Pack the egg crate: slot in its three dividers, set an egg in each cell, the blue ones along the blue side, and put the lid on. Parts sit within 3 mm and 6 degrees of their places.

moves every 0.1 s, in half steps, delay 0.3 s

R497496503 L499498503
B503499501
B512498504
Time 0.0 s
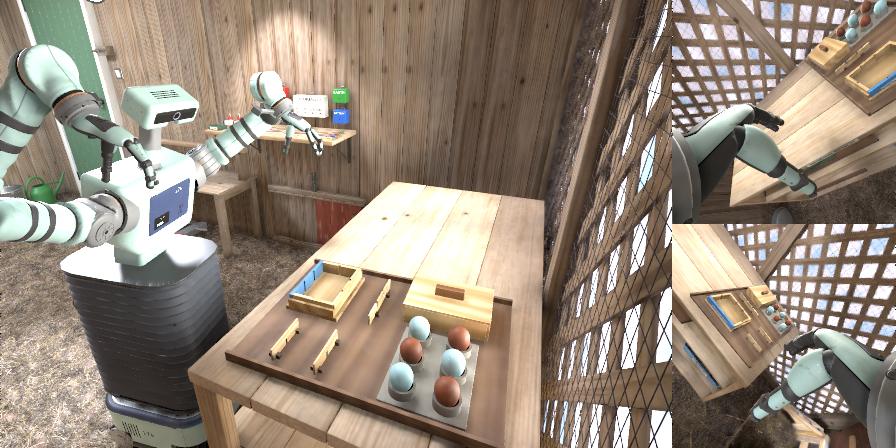C525 R406550411500600500596500473081t513490603i518589604m503590605e336560401 L472567521500600500404500527081t513510603i518411604m503410605e441549597

B525497508
L508502499 B536495511
B545494514
B552493517
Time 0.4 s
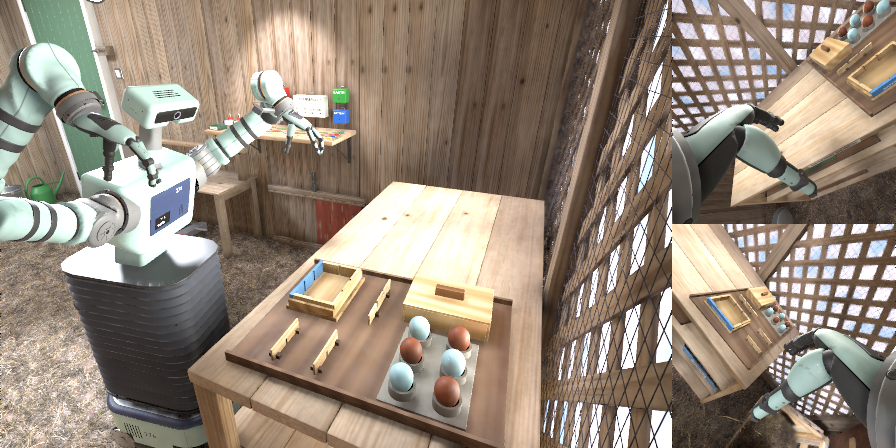C525 R408549411501600500597499474081t513490603i518589604m503590605e339560400 L474567521501600500403501526081t513510603i518411604m503410605e442550597

B558493519
B560492520
B557492518
B552492516
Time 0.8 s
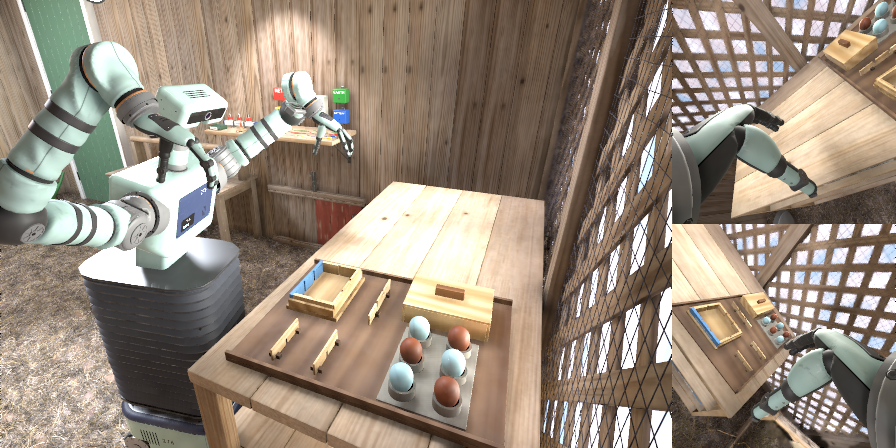C525 R437549408499600499598501478081t513490603i518589604m503590605e361560393 L498568521499600499402499521081t513510603i518411604m503410605e457549593

B545493514
B538495513
B528497510
B514497506
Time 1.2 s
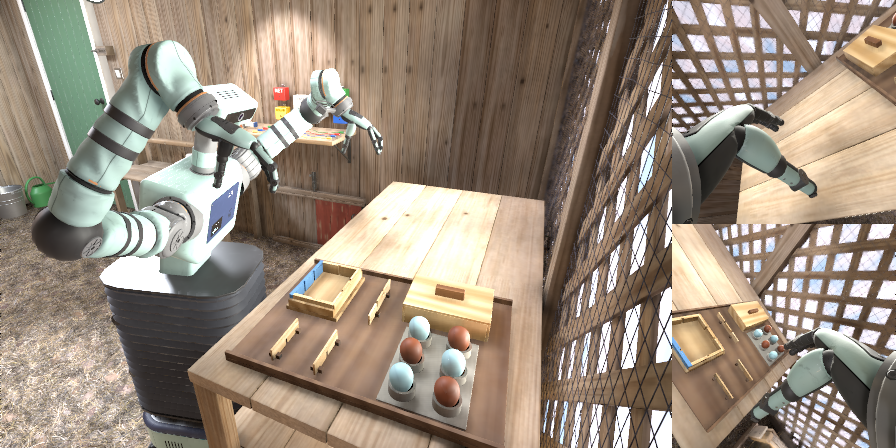C525 R459550401500600501598500483081t513490603i518589604m503590605e391561385 L515566517500600501401500517081t513510603i518411604m503410605e476548590

hold
hold
R488496508
hold
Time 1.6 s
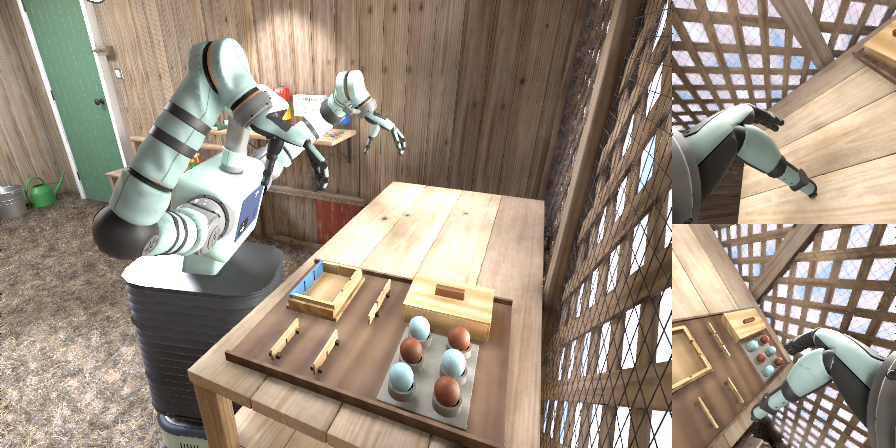C525 R478550401500600500599500485081t513490603i518589604m503590605e406563381 L530568519500600500401500514081t513510603i518411604m503410605e486546589

hold
hold
hold
hold
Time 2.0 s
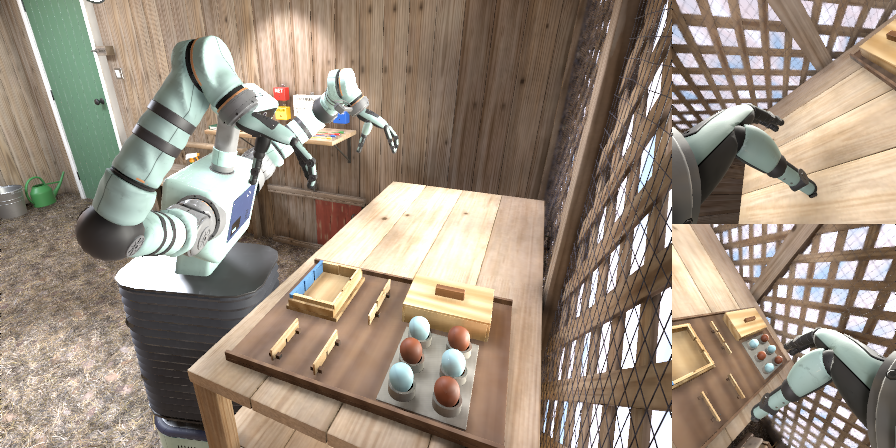C525 R475549402500600500599500486081t513490603i518589604m503590605e406563380 L527567519500600500401500514081t513510603i518411604m503410605e484547588

hold
hold
R493498498500500500500 L498496499
R489484497e504454515 L494482500499500498500e498500515
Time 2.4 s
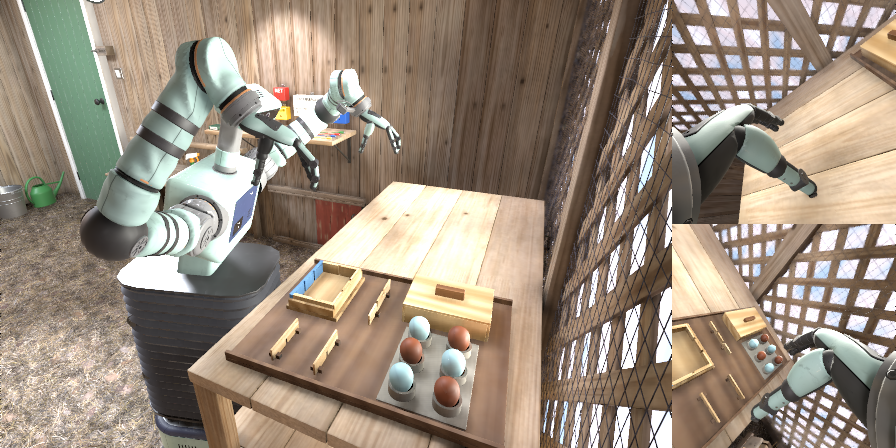C525 R475549402500600500599500486081t513490603i518589604m503590605e405563380 L527567519500600500401500514081t513510603i518411604m503410605e485546588

R485466498e493430519 L489464499e488474516
R480450502501500498500e486410523 L484448496e487462512
R482446501e485402527 L488444495e490464507
R487450499e485400529 L495450495e493470506
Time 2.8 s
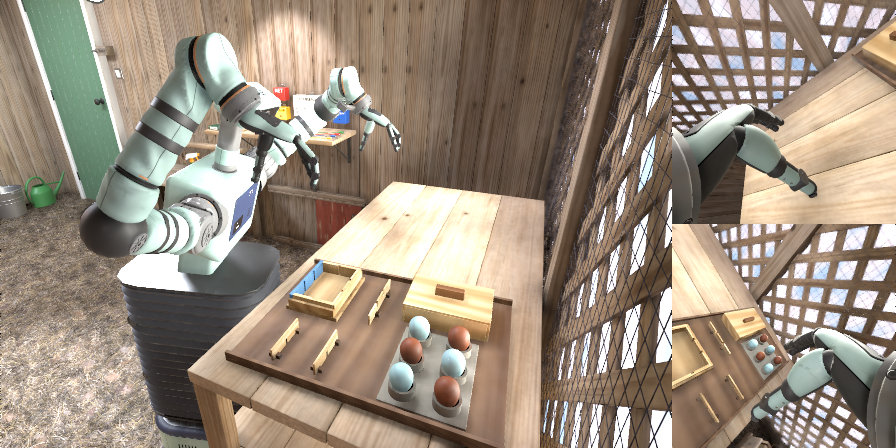C525 R475546401500600500599500486081t513490603i518589604m503590605e405562381 L528564520501600500401501514081t513510603i518411604m503410605e484545589

R493458498e485404529 L501460496500500500500e498476507
R495464497e485406529 L501464496e500478508
R493462498e484402532 L499460496e500478506
R489462497e485400534 L496460495500500500500e500478506
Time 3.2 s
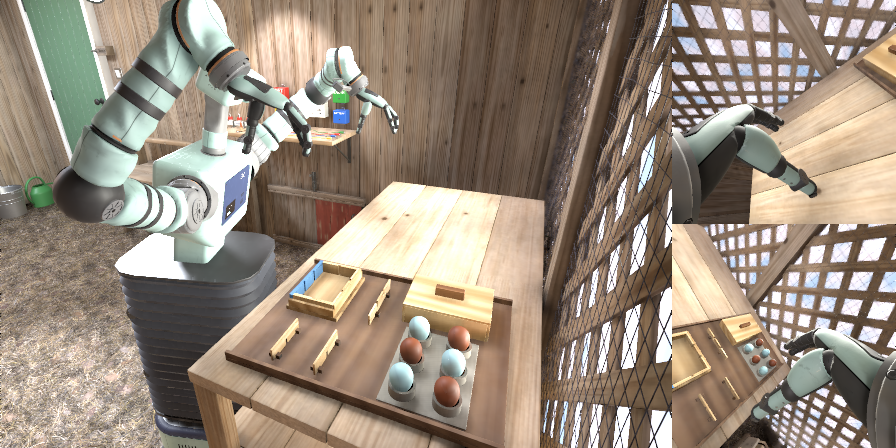C525 R473534402501600500599499486081t513490603i518589604m503590605e399548382 L526552520501600500401501514081t513510603i518411604m503410605e478531588

R488464495e484398538 L496462495e502480506
R491468496501502502500e484396540 L497466497e504484505
R492476494e484400540 L499476496501500502500e507486508
R493490496e488416537 L501490496e509498508
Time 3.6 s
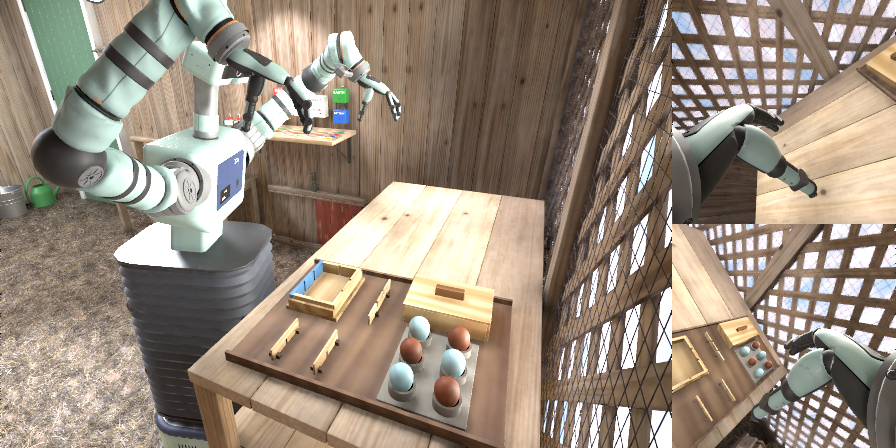C525 R474526402501600500599499486081t513490603i518589604m503590605e394535384 L527543520501600500401501514081t513510603i518411604m503410605e475521587

R490502495e497440534 L501502496
hold
hold
hold
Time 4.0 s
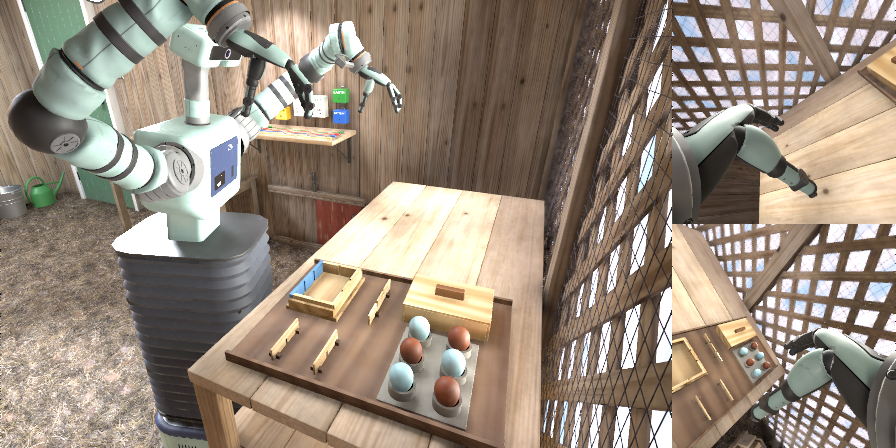C525 R475521402500600500599500486081t513490603i518589604m503590605e389523387 L527539520500600500401500514081t513510603i518411604m503410605e473513587

hold
E490509
E465531
E434559
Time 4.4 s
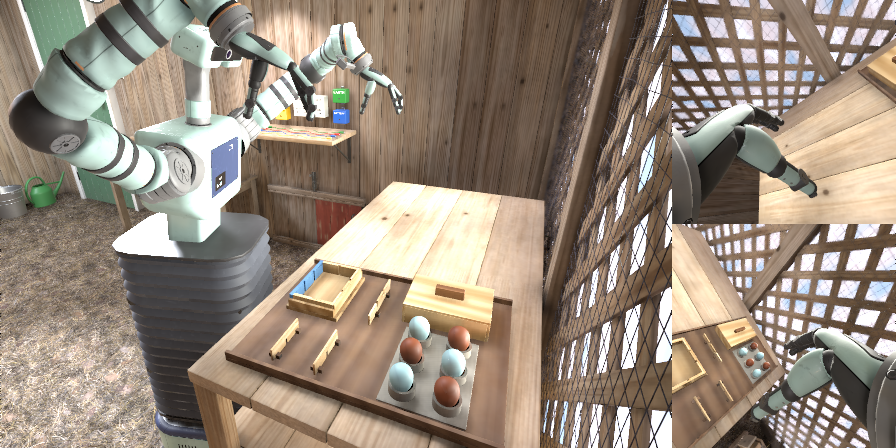C525 R476522401500600500599500486081t513490603i518589604m503590605e389522387 L528540519500600500401500514081t513510603i518411604m503410605e473514587

E410580
E404585
E421570
E452543
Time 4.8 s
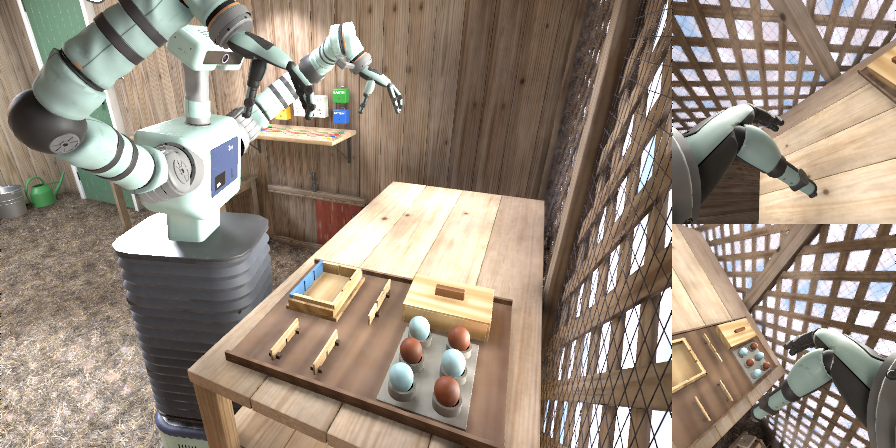C525 R475521402500600500599500486081t513490603i518589604m503590605e389522387 L528539520500600500401500514081t513510603i518411604m503410605e473513587

hold
hold
hold
hold
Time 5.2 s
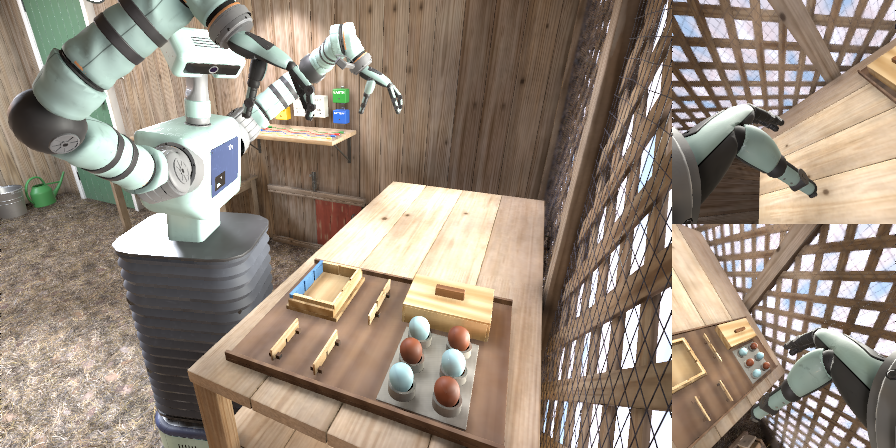C525 R475521402500600500599500486081t513490603i518589604m503590605e389522387 L528540519500600500401500514081t513510603i518411604m503410605e473513587

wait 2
R484502493
R483510483503504500500
R483528460504512501500
R483552432508520503500
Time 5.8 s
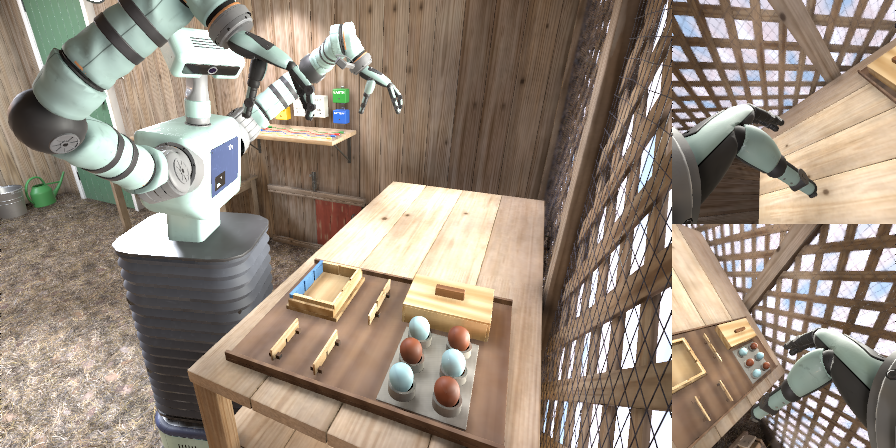C525 R475521402500600500599500486081t513490603i518589604m503590605e389522387 L528539520500600500401500514081t513510603i518411604m503410605e473513587

R483582409507528507500
R488616405507532510500 L496500493
R507632428514530506500
R526638449511528503500e531560486
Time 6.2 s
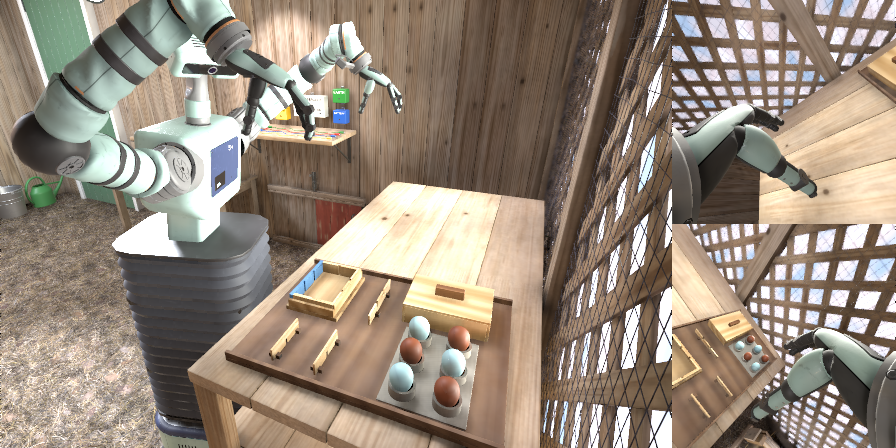C525 R475527394499600503598502478081t513490603i518589604m503590605e390529383 L527539520500600500401500514081t513510603i518411604m503410605e473513587

R547682479507524516500e561574490
R575676533501516513500e589568502
R595650578494506506500e629578516
R603628615490498501500e655592534
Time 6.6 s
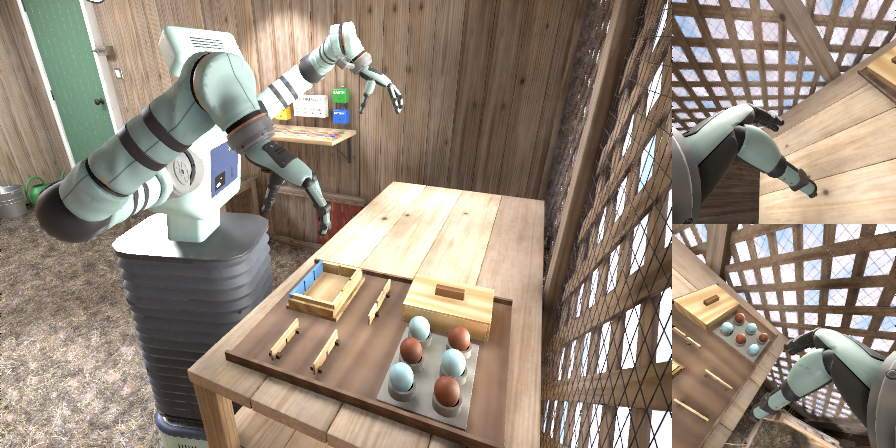C525 R483560378494599515588513454081t513490603i518589604m503590605e396552376 L528539519500600500401500514081t513510603i518411604m503410605e473513587

R599592639487494496500e662586556
R583564649486490489500e654572570
R565538642487488484500e634552575
R544522620490488484500e613538574
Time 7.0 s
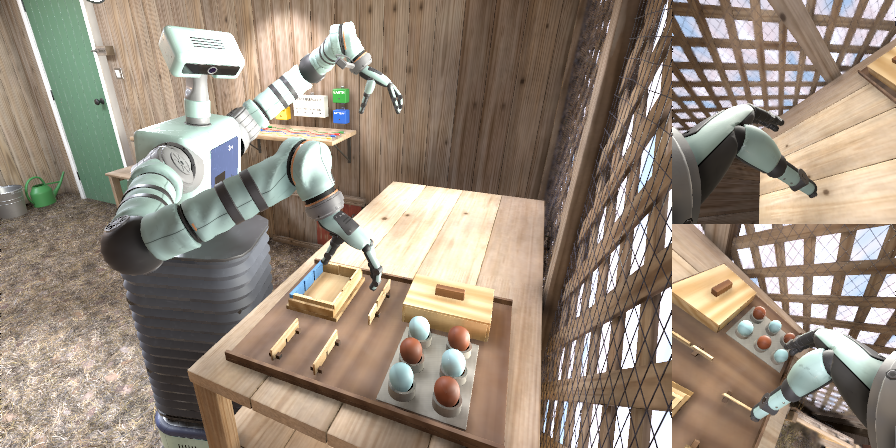C525 R505590396489599511586515451081t513490603i518589604m503590605e414567377 L528540519500600500401500514081t513510603i518411604m503410605e473513587

R527510586493490487500
R511506548497494492500
R501502516
hold
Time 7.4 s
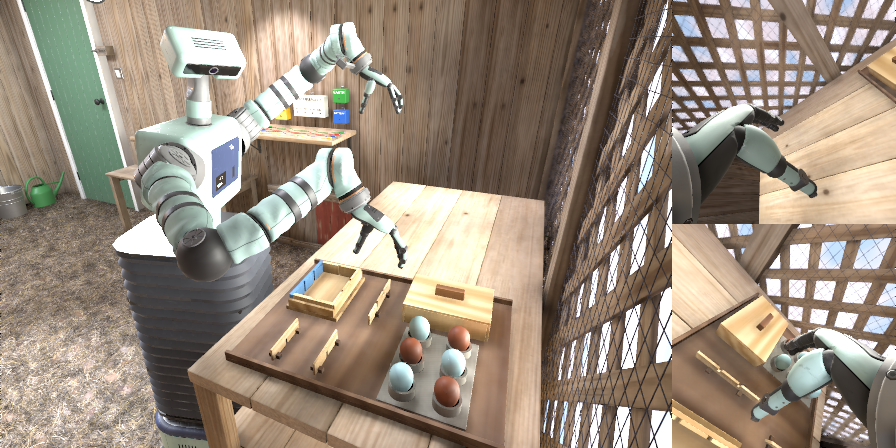C525 R519598425497600501590503457081t513490603i518589604m503590605e436578388 L528539520500600500401500514081t513510603i518411604m503410605e473513587

hold
hold
hold
hold
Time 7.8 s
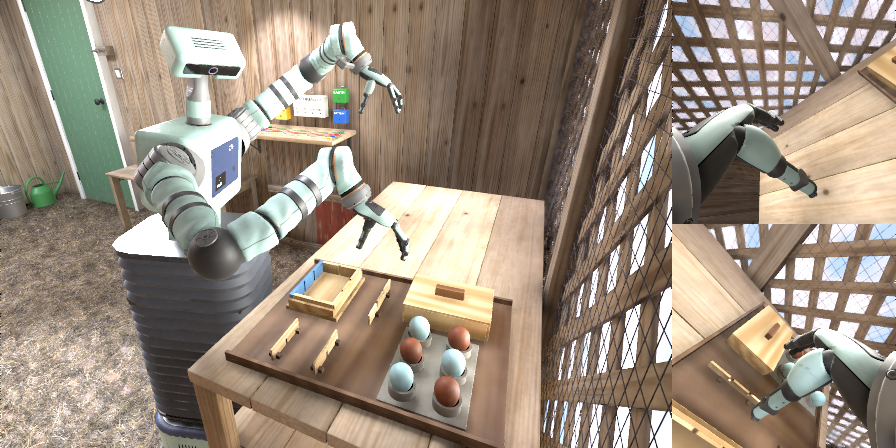C525 R520598429500600500591500458081t513490603i518589604m503590605e439579390 L528539519500600500401500514081t513510603i518411604m503410605e473513587

R494504494
R493504493
R493502493
hold
hold
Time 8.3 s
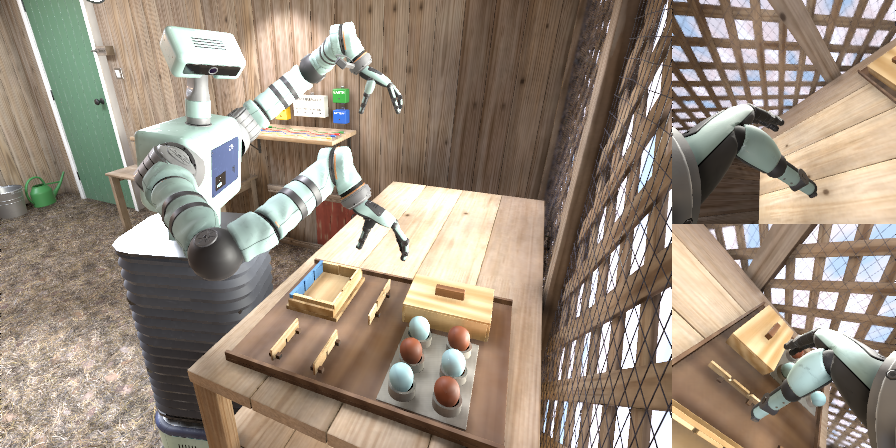C525 R520598429500600500591500458081t513490603i518589604m503590605e439579390 L528539520500600500401500514081t513510603i518411604m503410605e473513587

R496512496t500501500i500499500m500499500
R496524496t500506501i500494501m500493500
R496528496t500511501i500489501m500488500
R496528496t500515501i500486501m500488500
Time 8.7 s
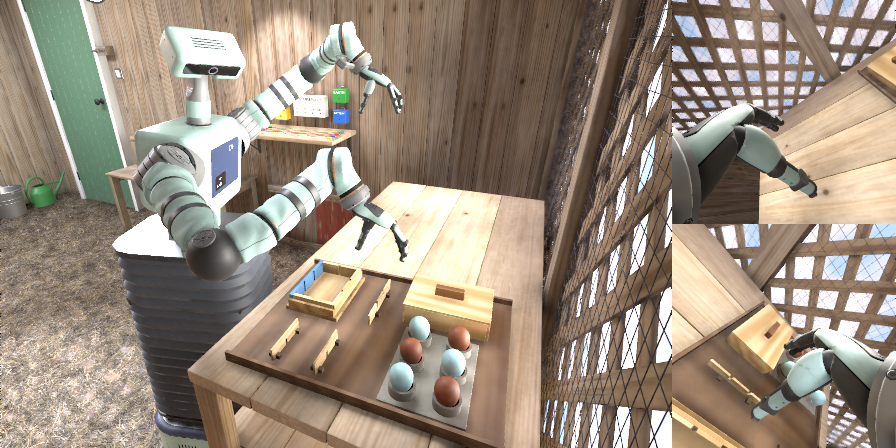C525 R519598428500600500591500458081t513490603i518589604m503590605e439579390 L528539519500600500401500514081t513510603i518411604m503410605e473513587

R497528497t500513500i500488500m500488500
R497528497t500511500i500489500m500488500
R494528497t500512500i500489500m500488500
R496528496t500513500i500488500m500488500
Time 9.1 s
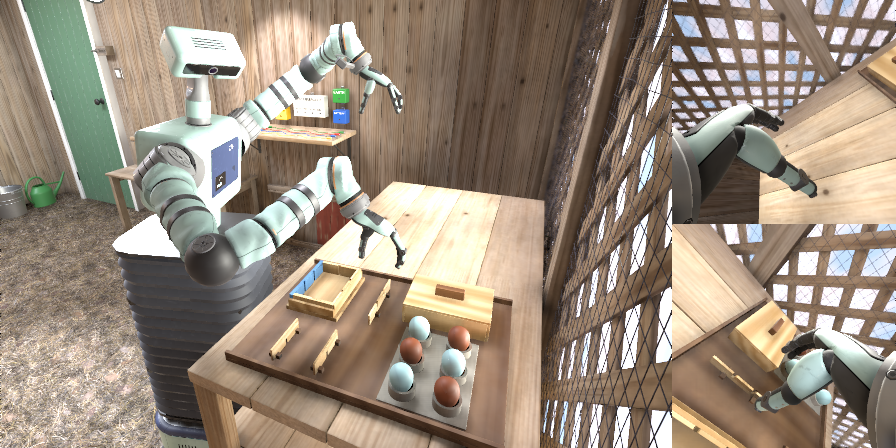C525 R519603428500600500591500458066t513500605i518578606m503579605e438582390 L528539519500600500401500514081t513510603i518411604m503410605e473513587

R496528496t500512500i500488500m500488500
R496528496t500510500i500494500m500490500
R496528496t500503500i500494500m500495500
R497528497t500503500m500497500
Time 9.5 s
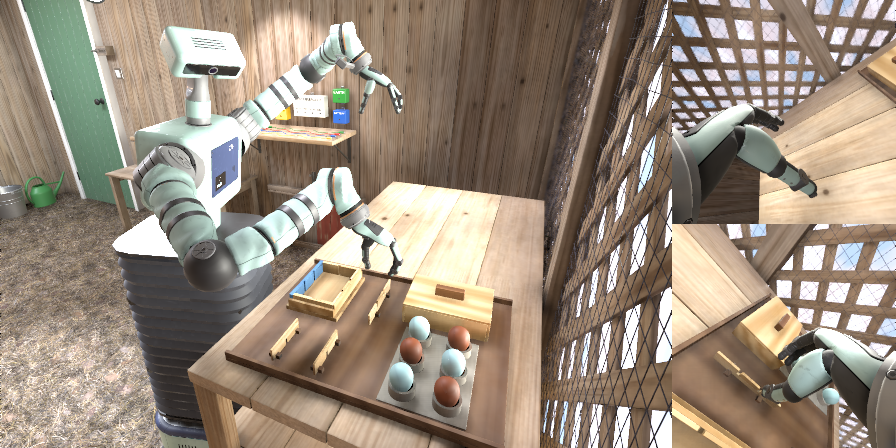C525 R519609429500600500591500458038t513514605i518564606m503565605e436585391 L528539519500600500401500514081t513510603i518411604m503410605e473513587

R496526496t501508498i500492498m500497499
R496524496t500501500i500499500m500499500
R496516496t499500500i500501500
Rt499498501
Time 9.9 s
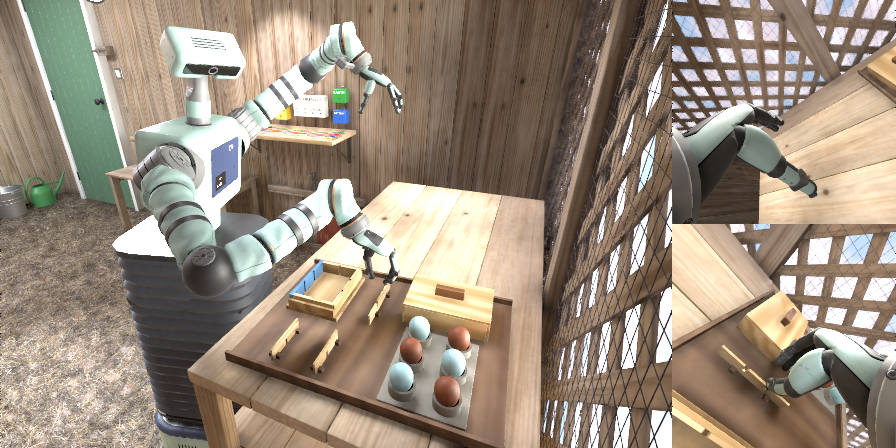C525 R519615429500600500591500458021t513522605i518556606m504556605e435588391 L528539519500600500401500514081t513510603i518411604m503410605e473513587

Rt500499500
hold
R497506497t500503500i500497500m500497500
R497524497501500499500t500505500i500495500m500495500
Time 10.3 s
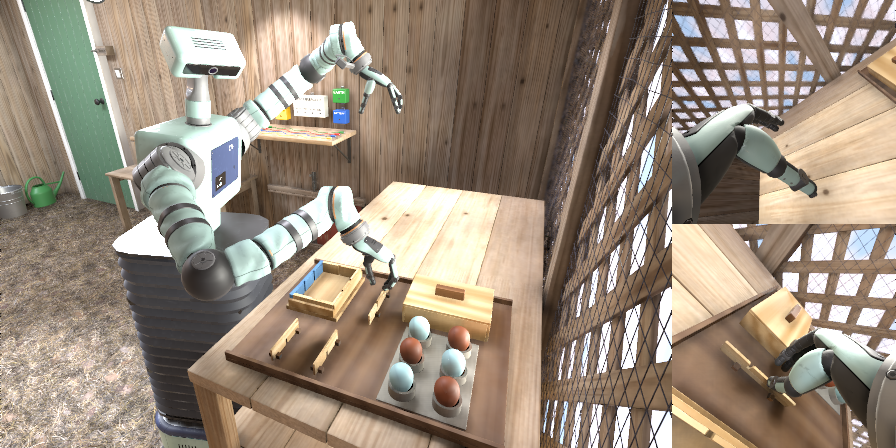C525 R519618429500600500591500458018t512524605i518554605m504555605e435590391 L528539519500600500401500514081t513510603i518411604m503410605e473513587

R499542496i500495500m500495500
R499544496t500505500i500495500m500495500
R497536497t500505500i500495500m500495500
R497524497i500495500m500495500
R496512496t500505500i500494500m500494500
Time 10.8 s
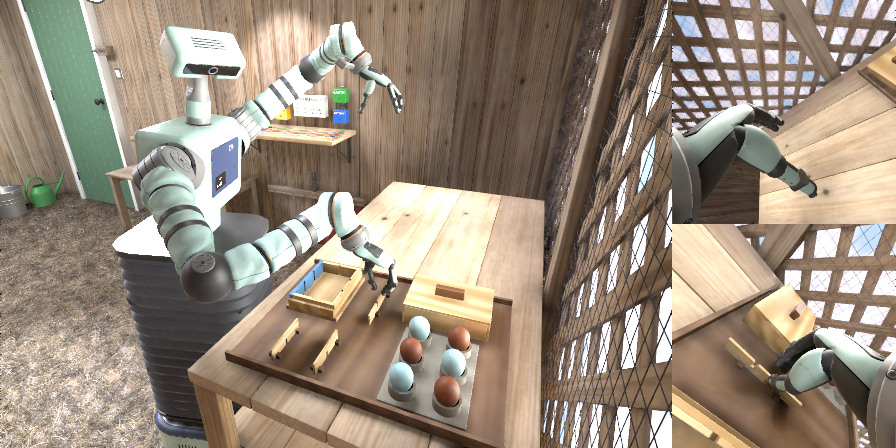C525 R520622429500600500591500459012t513527605i518551605m504552605e434592392 L528539520500600500401500514081t513510603i518411604m503410605e473513587

R494506497t500502500i500496500m500499500
Rt501507497i500496497m500498498
Rt501513494i499492496m500497497
Rt502517493i499490495m500495497
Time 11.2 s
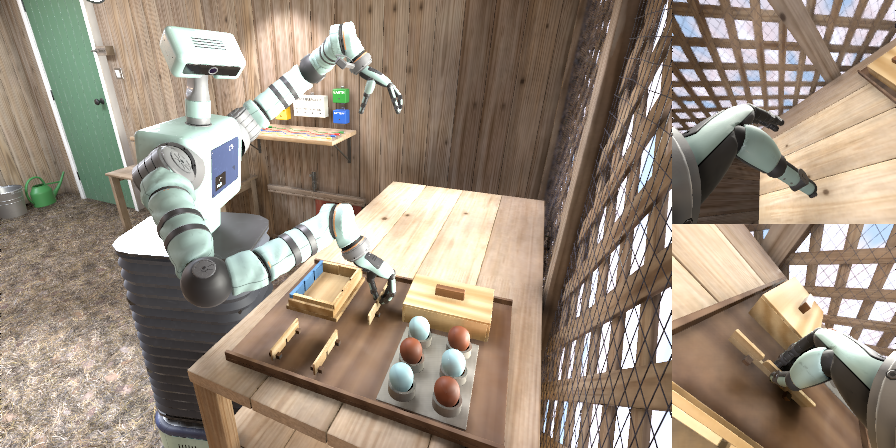C525 R520628429500600500591500459002t513531605i518546606m503546606e433594393 L528539519500600500401500514081t513510603i518411604m503410605e473513587

Rt502515494
hold
R497498497
R496482496i499489495
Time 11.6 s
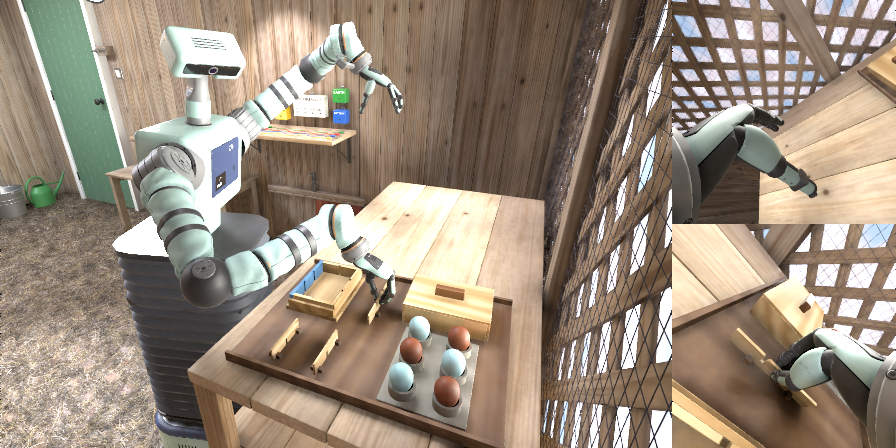C525 R520628429500600500591500459000t513533604i518545605m503546605e433595393 L528539519500600500401500514081t513510603i518411604m503410605e473513587

R490462499
R473442507
R450430515
R424444525
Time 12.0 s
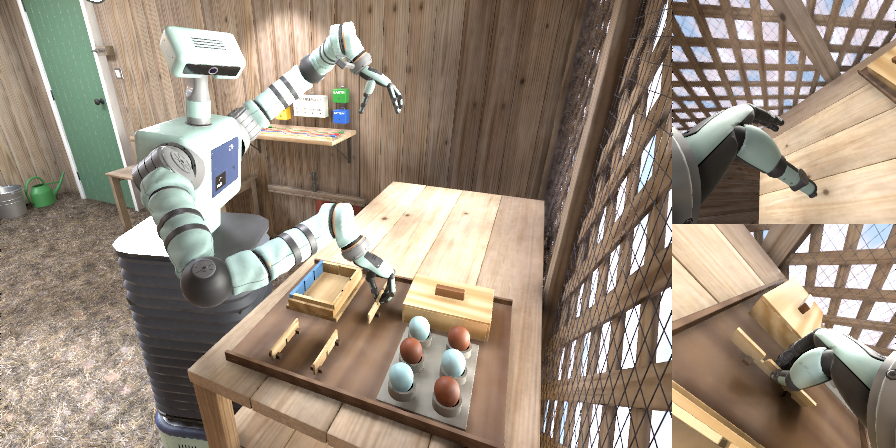C525 R520628429500600500591500459000t513534604i518545605m503546605e433594392 L528539519500600500401500514081t513510603i518411604m503410605e473513587

R404472534
R401492534
R411504529
R435512520
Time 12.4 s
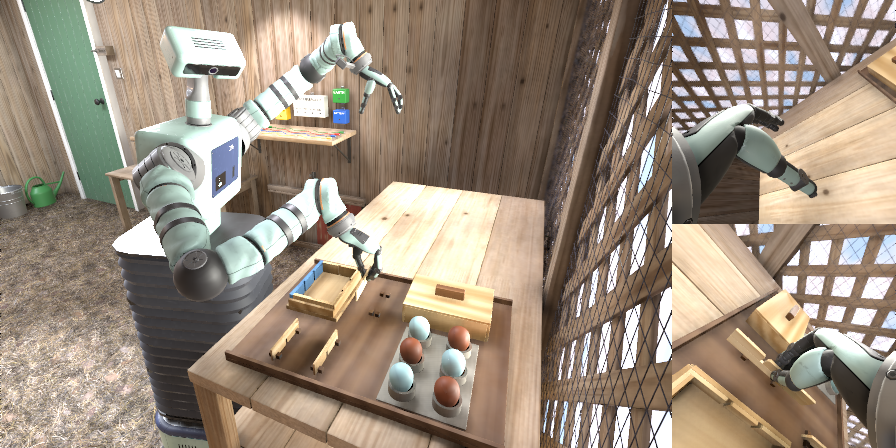C525 R510614433501600500591499459000t513533604i519544605m503546605e431588388 L528539519500600500401500514081t513510603i518411604m503410605e473513587

R459516510
R477516503
R492512497e531526526
R497508494e532526527
